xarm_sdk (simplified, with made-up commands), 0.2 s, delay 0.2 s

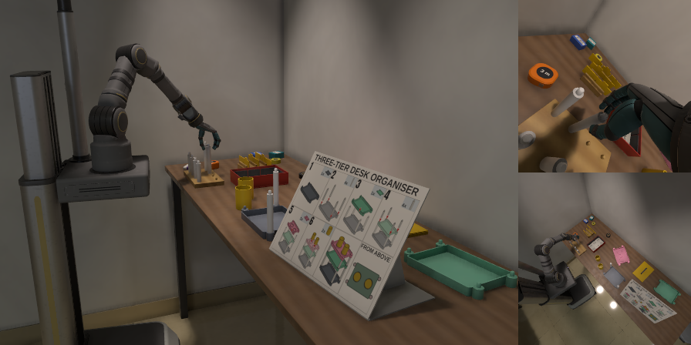R 419 362 130, 0 0 -100, 98 17 0, 32, tips 12 17 104, 17 61 105, 3 62 105. Base. Camera 217 -1719 580, 19 95 -26, 98 -20 -2
arm.set_servo_cartesian([419.1, 362.1, 130.5, -179.9, 0.1, 100.0])
arm.set_gripper_position(333)
arm.move_thumb(12.4, 17.2, 104.3)
arm.move_index(17.4, 61.2, 105.3)
arm.move_middle(3.3, 61.5, 105.1)
base.move(0.0, 0.0, 0.0)

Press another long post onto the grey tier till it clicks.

arm.set_servo_cartesian([418.6, 361.0, 77.7, -179.9, 0.1, 100.0])
arm.set_gripper_position(242)
arm.move_thumb(12.7, 24.0, 104.1)
arm.move_index(17.4, 56.1, 105.1)
arm.move_middle(3.3, 58.4, 104.9)
